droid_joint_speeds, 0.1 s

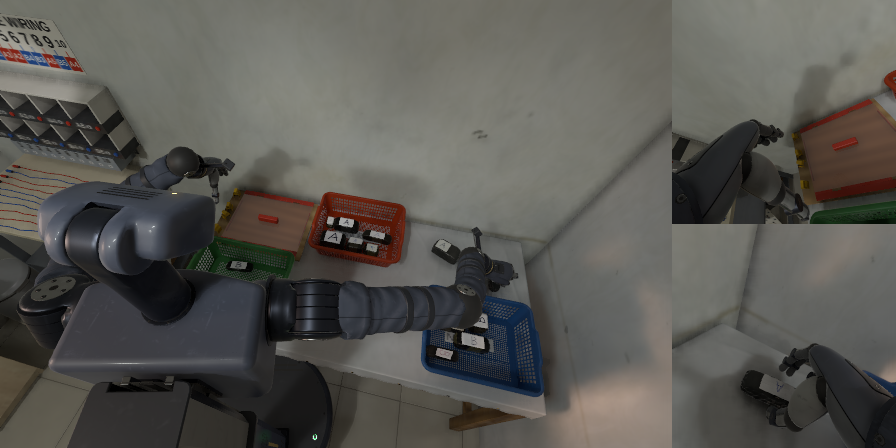R joints 17 73 -47 52 30 -47 120, 364 -835 793, 20 -25 -95, -23 -95 20, 54, tips 15 12 124, 24 82 125, 7 82 125, -10 41 65, -21 39 59. L joints 67 30 -58 113 41 -102 63, 542 93 1048, 0 0 -100, -100 0 0, 96, tips 15 12 123, 21 -106 124, 4 -106 125, -13 -107 122, -28 -104 102. Torso joints 720. Base. Camera -150 -250 1780, 60 -2 -80, -1 -100 2

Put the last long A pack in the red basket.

[0.05, -0.18, 0.00, -0.26, -0.10, 0.12, -0.03, 0.52, 0.000, 0.000, 0.000, 0.000, -0.011, 0.000, 0.000, -0.011, 0.000, 0.000, 0.000, 0.000, 0.000, 0.000, 0.000, 0.00, 0.00, 0.00, -0.01, 0.00, 0.01, 0.00, 0.00, 0.000, 0.000, 0.000, 0.000, 0.000, 0.000, 0.000, 0.000, 0.000, 0.000, 0.000, 0.000, 0.000, 0.000, 0.000, 0.000, 0.000, 0.000, 0.00]
